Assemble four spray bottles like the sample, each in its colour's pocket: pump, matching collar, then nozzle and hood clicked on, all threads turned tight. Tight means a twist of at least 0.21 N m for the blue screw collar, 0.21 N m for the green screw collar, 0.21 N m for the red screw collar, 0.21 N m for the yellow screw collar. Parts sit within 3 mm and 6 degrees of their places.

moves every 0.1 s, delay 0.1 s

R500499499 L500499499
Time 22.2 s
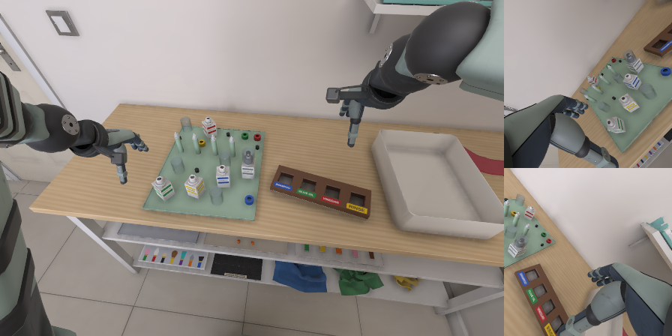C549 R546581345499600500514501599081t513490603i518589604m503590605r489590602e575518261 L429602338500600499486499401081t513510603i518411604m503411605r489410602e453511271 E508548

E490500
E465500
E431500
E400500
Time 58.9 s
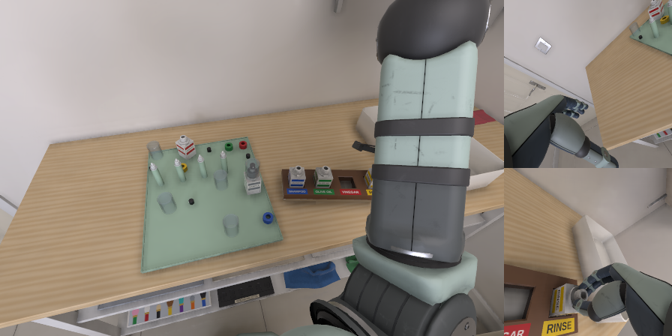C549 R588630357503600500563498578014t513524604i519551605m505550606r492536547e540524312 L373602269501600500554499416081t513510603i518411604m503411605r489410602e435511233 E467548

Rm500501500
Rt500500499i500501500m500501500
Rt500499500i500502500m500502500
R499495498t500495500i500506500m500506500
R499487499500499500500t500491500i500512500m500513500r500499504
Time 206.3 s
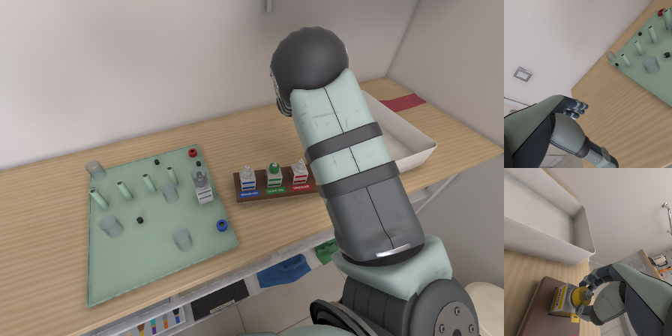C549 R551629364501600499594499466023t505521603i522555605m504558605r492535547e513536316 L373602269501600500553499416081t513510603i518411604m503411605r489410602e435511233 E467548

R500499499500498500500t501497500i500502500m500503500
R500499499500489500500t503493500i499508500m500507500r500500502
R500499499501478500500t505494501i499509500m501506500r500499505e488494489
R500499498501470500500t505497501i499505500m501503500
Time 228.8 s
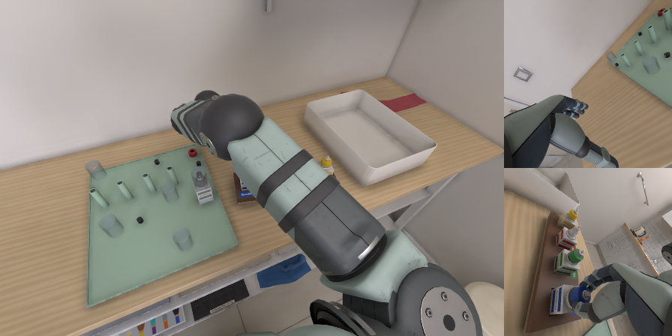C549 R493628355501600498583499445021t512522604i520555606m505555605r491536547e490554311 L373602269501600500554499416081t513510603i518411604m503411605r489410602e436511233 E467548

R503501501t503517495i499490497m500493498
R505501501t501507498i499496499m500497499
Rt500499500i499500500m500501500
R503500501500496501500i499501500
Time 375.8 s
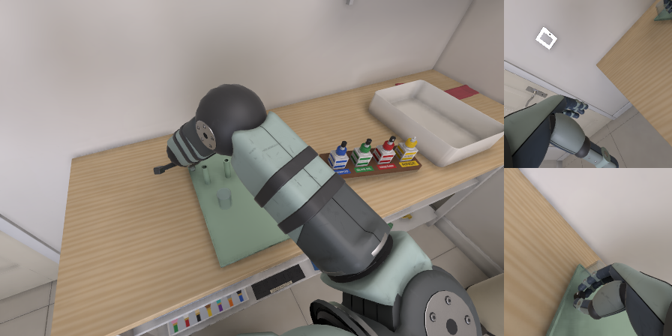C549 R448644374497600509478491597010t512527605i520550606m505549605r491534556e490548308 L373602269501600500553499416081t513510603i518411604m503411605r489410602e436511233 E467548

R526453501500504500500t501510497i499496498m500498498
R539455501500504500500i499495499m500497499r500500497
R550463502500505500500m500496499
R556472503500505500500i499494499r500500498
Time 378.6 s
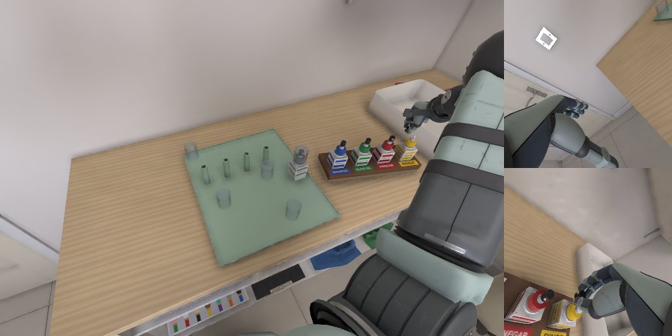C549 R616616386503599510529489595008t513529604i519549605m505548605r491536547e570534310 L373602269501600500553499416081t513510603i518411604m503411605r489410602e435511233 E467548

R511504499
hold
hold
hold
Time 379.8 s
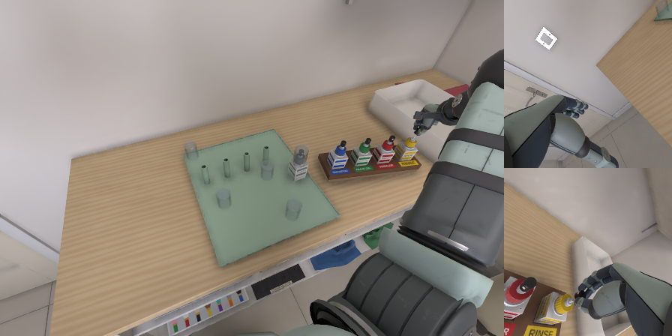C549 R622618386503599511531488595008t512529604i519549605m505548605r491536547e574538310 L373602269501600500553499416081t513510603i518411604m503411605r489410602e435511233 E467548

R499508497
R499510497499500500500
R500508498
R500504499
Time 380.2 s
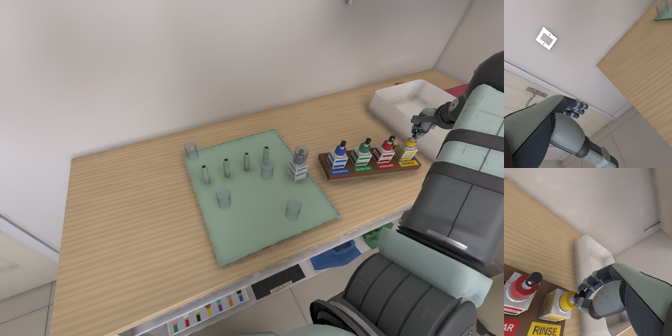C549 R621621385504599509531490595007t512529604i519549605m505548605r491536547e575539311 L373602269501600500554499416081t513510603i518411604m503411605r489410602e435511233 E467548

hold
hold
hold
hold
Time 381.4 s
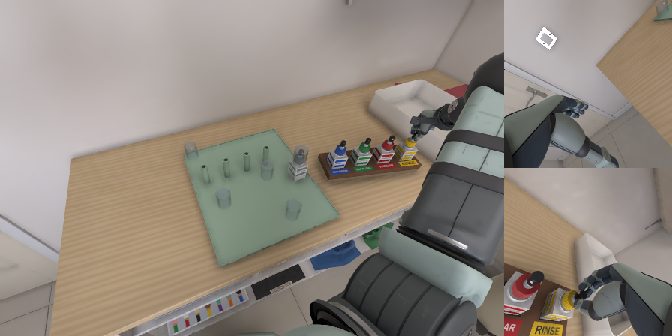C549 R621622385503600509532491594012t512526604i520551605m504550605r491536547e575540311 L373602269501600500553499416081t513510603i518411604m503411605r489410602e435511233 E467548

R499474498507498497500t500494500m500508500
R499471499513496496500m501504500r500499504e492487496
R498477507519494495500r500499505e493497503
R497487514521494494500e500507506
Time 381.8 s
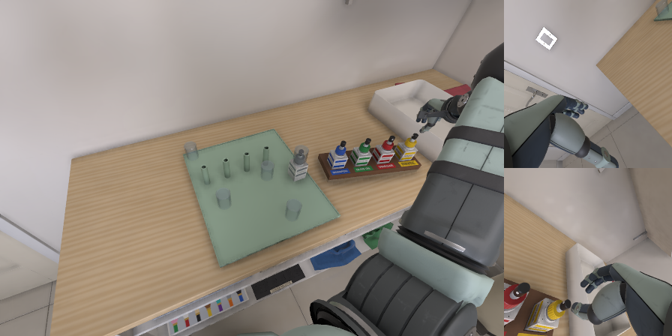C549 R621611387506597523527477594026t512520604i520559605m505559605r491535551e573535309 L373602269501600500554499416081t513510603i518411604m503411605r489410602e435511233 E467548

R498500512518495496500r500499503e508512503
R499507507513496497500r500500502
R499506502507498498500
R499501499
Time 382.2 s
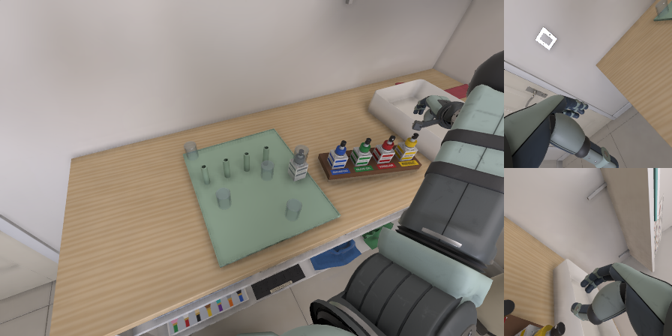C549 R621611392510589545518454587027t512520604i520559605m505559605r491534555e574538310 L373602269501600500553499416081t513510603i518411604m503411605r489410602e434511233 E467548

hold
hold
hold
hold
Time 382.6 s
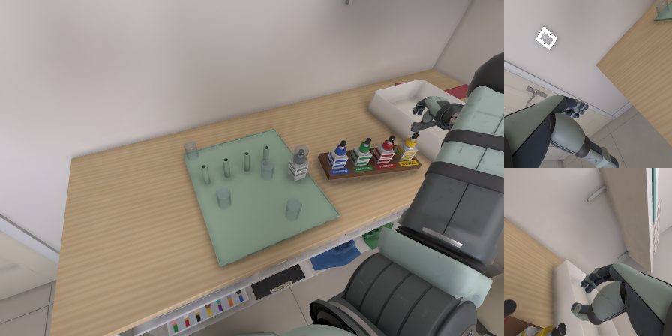C549 R621611392510588546518453587027t512520604i520559605m505559605r491534556e575539311 L373602269501600500554499416081t513510603i518411604m503411605r489410602e435511233 E467548

Rt504501501i500504501m500501501
Rt524512498i501517500m500512503r500499505
Rt540529488i502537494m500533502r499505526
Rt540545474i502553479m499557489r496539544
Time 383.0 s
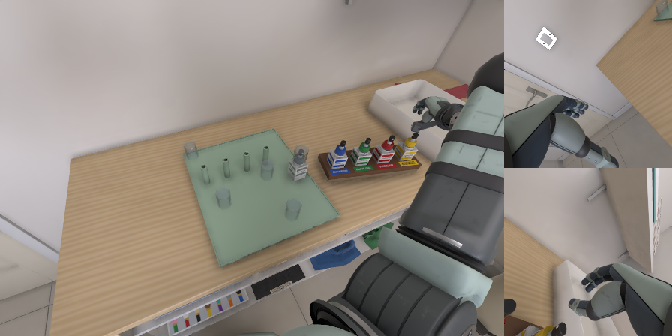C549 R621611392510588545518453587030t526525605i520569606m506566607r492533559e575539311 L373602269501600500553499416081t513510603i518411604m503411605r489410602e435511233 E467548

Rt519552464i501543478m498554480r494582524
Rt497543468i500523484m498536480r494577504
Rt489526479i500508492r498548486
Rt490511493i500504496m500506494r500516489
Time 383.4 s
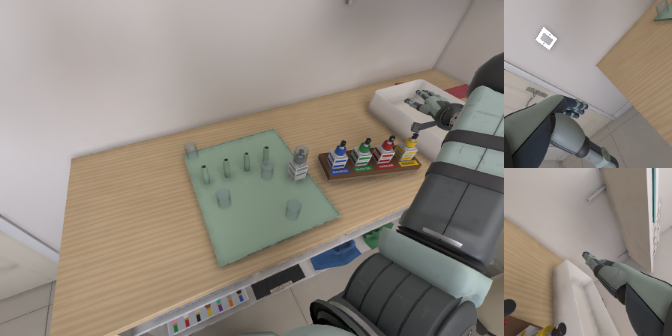C549 R621611392510589545518453587029t555580567i522618585m504625590r485609592e575539311 L373602269501600500554499416081t513510603i518411604m503411605r489410602e435511233 E467548

Rt494504499r501506494
R500504499501499500500r500505495
R500512499t498501499i500501499r500504496
R500521499500499501500t499501499i500501498
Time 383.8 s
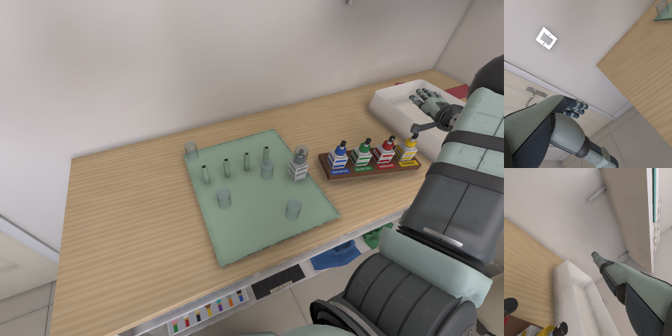C549 R621613392510588546517453586026t547587563i522621581m504629586r485620583e576540311 L373602269501600500554499416081t513510603i518411604m503411605r489410602e435511233 E467548

R500529499
R500535499
R500537499i501501499
R500534499
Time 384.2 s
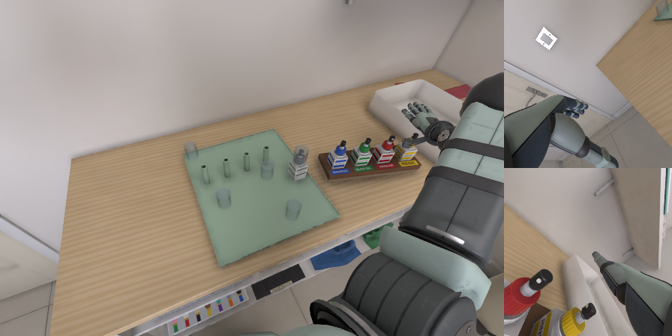C549 R621626392509588546517453587025t547587562i522620582m504629586r485621582e580547313 L373602269501600500553499416081t513510603i518411604m503411605r489410602e435511233 E467548

R499529499
R499523499i500501498
R500517498
R501517497
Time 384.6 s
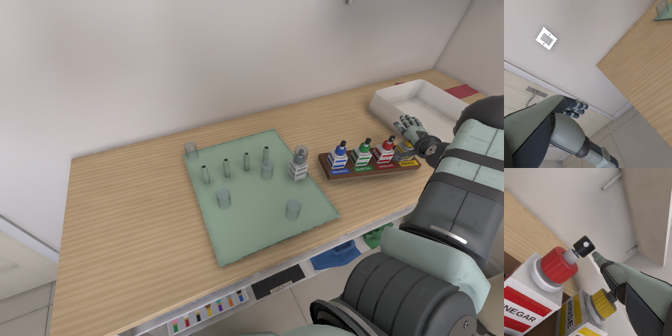C549 R621637393509588547517452586025t547587562i523621581m504629586r485621582e584557314 L373602269501600500553499416081t513510603i518411604m503411605r489410602e435511233 E467548

R501522496499500500500i500501499
R503523495
R504522494
Ri500501498
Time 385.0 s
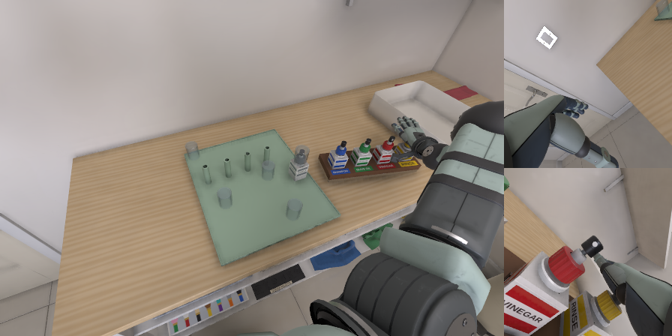C549 R621638394510588547516452586025t547587562i523621581m504629586r485621582e586559316 L373603269501600500554499416081t513510603i518411604m503411605r489410602e436511235 E467548

R504522494
hold
Ri500501499
hold
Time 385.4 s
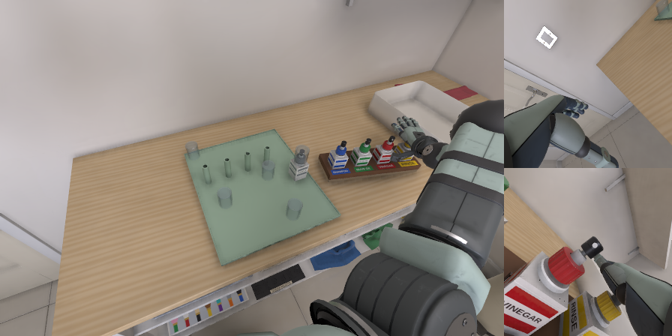C549 R621638395510588546515453587024t547587562i522620583m504629586r485621582e586559316 L373603270501600500554499416081t513510603i518411604m503411605r489410602e436512235 E467548

hold
Ri500502498
hold
R505518493
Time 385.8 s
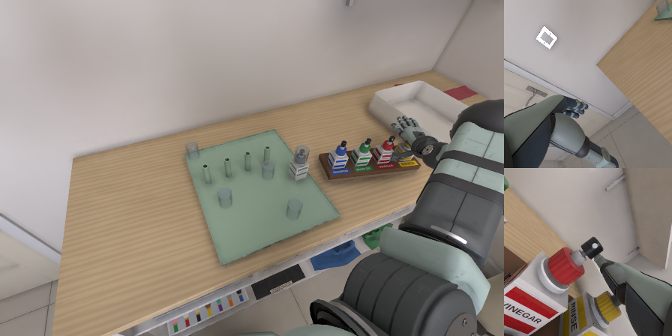C549 R621638395511588546515453587025t547587562i523621581m504629586r485621582e586559316 L373603270501600500554499416081t513510603i518411604m503411605r489410602e436511235 E467548

R505510493
R503497494
R501482494
R490474495e491476497
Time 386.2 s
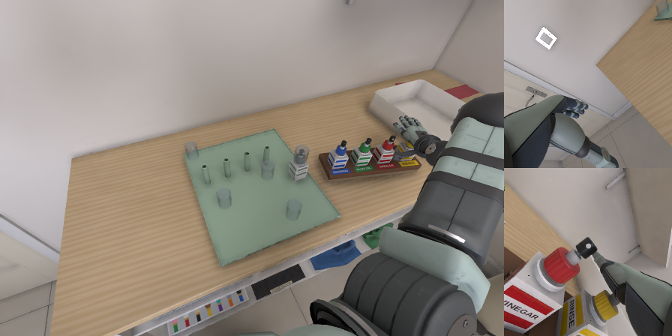C549 R621637392510589544517455588025t547587562i522621581m504629586r485621582e583556314 L373602269501600500553499416081t513510603i518411604m503411605r489410602e435511233 E467548

R473478494
R461490493
R459501494500501500500
R468512496
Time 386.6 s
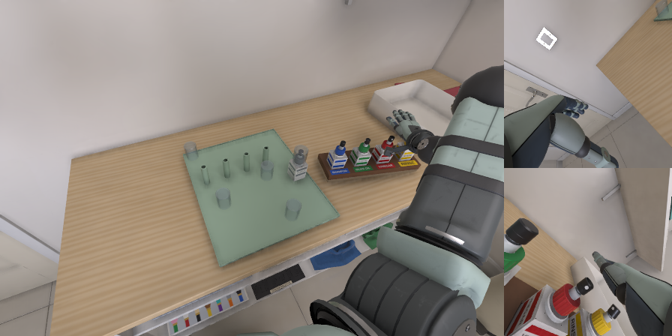C549 R609630390509588546517453587025t547587562i522621581m504629586r485621582e577546315 L373602269501600500554499416081t513510603i518411604m503411605r489410602e435511233 E467548

R483520497
R495522497
R499518498
R500516498
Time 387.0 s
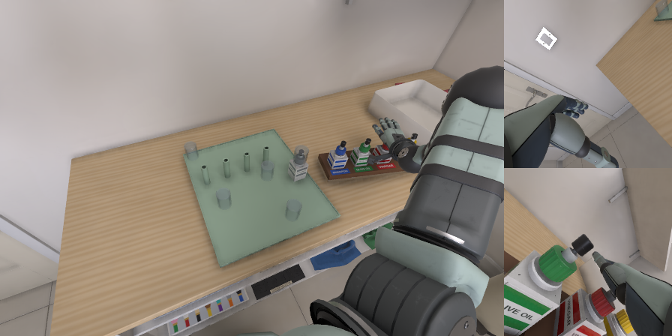C549 R602638390509588546518453586025t547587562i522621581m504629586r485621582e575548316 L373602269501600500553499416081t513510603i518411604m503411605r489410602e435511233 E467548

R501520497
R503522496
hold
hold
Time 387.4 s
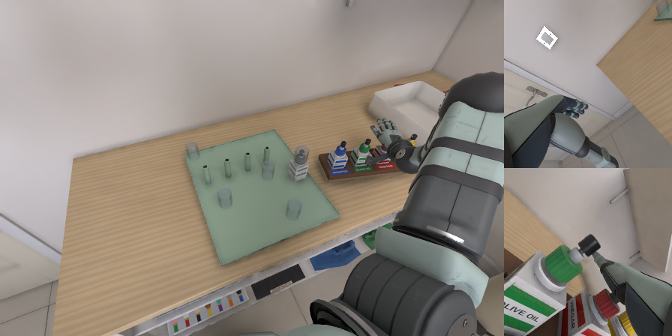C549 R603639392510588546517453586025t547587562i522621581m504629586r485621582e577550319 L373603269501600500554500416081t513510603i518411604m503411605r489410602e436512235 E467548

hold
hold
hold
R504513495
R503504495
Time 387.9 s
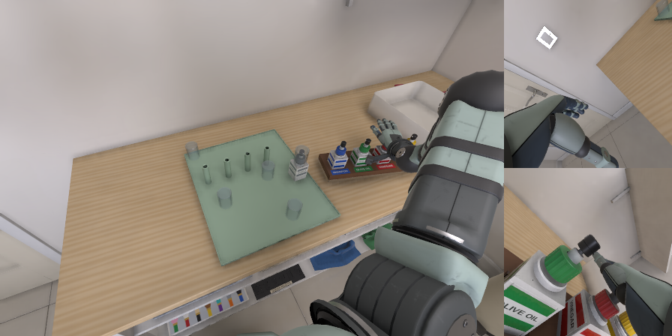C549 R603638392510589545517454587025t547587562i522621581m504629586r485621582e577550319 L373603270501600500554499416081t513510603i518411604m503411605r489410602e436512235 E467548

R501489496
R497476495e494481493
R482474495
R467483493
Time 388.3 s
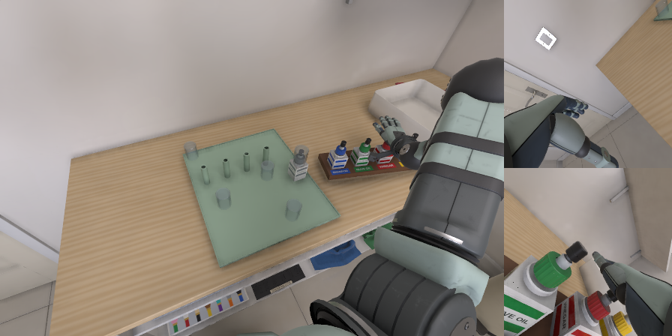C549 R601634388509589544518455587025t547587562i522621581m504629586r485621582e573544315 L373602269501600499553499416081t513510603i518411604m503411605r489410602e435511232 E467548

R460495494
R462506495
R475517496
R488522497
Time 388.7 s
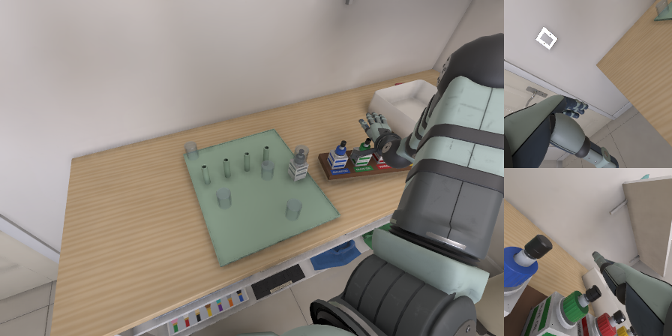C549 R586631387509589545518454587025t547587562i522621581m504629586r485621582e567538316 L373602269501600500554499416081t513510603i518411604m503411605r489410602e435511233 E467548

R497521498
R500516499
R500517497
R501521497
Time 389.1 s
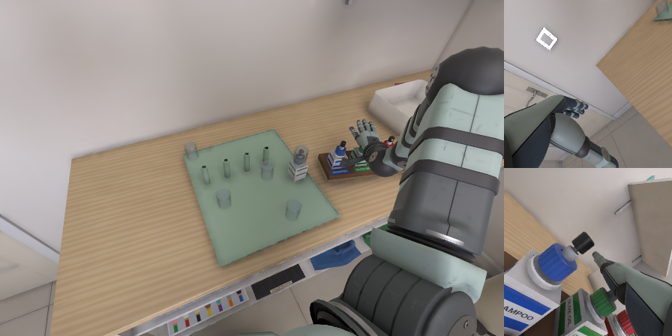C549 R583638387509588546518453586025t547587562i522621581m504629586r485621582e567543319 L373602269501600500554500416081t513510603i518411604m503411605r489410602e435511233 E467548

R503521497
R504520497
hold
hold
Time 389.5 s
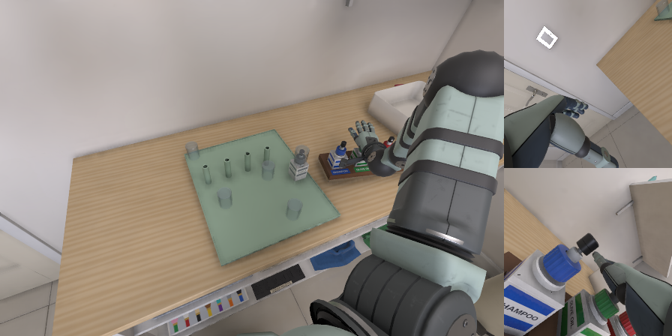C549 R583638389510588546517453587025t547587562i522621581m504629586r485621582e569544320 L373603270501600500554500416081t513510603i518411604m503411605r489410602e436512235 E467548

R504512496
R504503496
R502489497e500490494
R496476497e496481490
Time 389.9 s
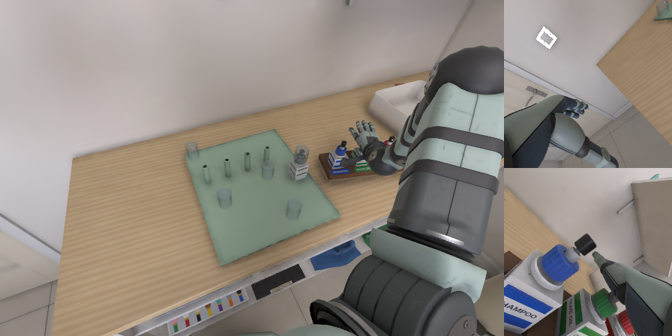C549 R583638387510589544517455588025t547587562i522621581m504629586r485621582e567542319 L373602269501600500553499416081t513510603i518411604m503411605r489410602e435511234 E467548

R481474495
R468483493
R461495494
R463505495
